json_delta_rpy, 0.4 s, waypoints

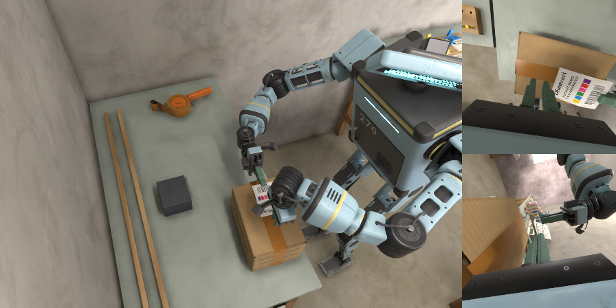R 533 -25 208, 15 99 0, 0 0 100, 0. L 561 122 226, 0 1 -100, -15 -99 -1, 14. Base. Camera 922 509 1211, -27 -55 -79, -91 40 3

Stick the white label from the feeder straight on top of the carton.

{"right": {"position": {"x": -0.9, "y": -1.4, "z": -19.2}, "rotation": {"roll": -0.1, "pitch": 0.2, "yaw": 0.0}}, "left": {"position": {"x": -4.6, "y": -19.8, "z": -9.1}}, "base": {"forward": 0.2, "left": -0.2, "turn_left": 0.0}}
